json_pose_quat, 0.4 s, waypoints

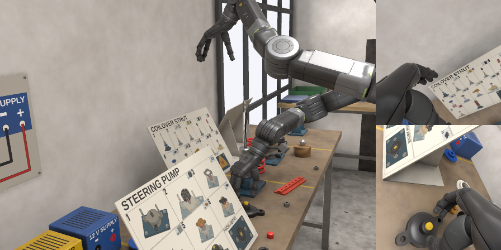R 449 220 64, 0 0 -100, 61 79 0, 42, tips 15 18 124, 24 75 125, 6 76 125, -10 40 66, -21 39 60. L 614 49 501, 0 0 -100, -100 0 0, 96, tips 15 12 123, 21 -106 124, 4 -106 125, -13 -107 122, -28 -104 102. Base. Camera 78 1254 567, 47 -85 -23, -88 -48 -5
{"right": {"position": [0.449, 0.220, 0.064], "rotation": [0.001, -0.324, -0.946, 0.002], "gripper": 0.042, "thumb": [0.015, 0.018, 0.124], "index": [0.024, 0.075, 0.125], "middle": [0.006, 0.076, 0.125], "ring": [-0.010, 0.040, 0.066], "little": [-0.021, 0.039, 0.060]}, "left": {"position": [0.614, 0.049, 0.501], "rotation": [0.000, 0.708, -0.706, -0.001], "gripper": 0.096, "thumb": [0.015, 0.012, 0.123], "index": [0.021, -0.106, 0.124], "middle": [0.004, -0.106, 0.125], "ring": [-0.013, -0.107, 0.122], "little": [-0.028, -0.104, 0.102]}, "base": [0.000, 0.000, 0.000]}

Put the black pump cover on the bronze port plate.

{"right": {"position": [0.449, 0.221, 0.036], "rotation": [0.001, -0.320, -0.948, 0.002], "gripper": 0.043, "index": [0.024, 0.076, 0.125]}}
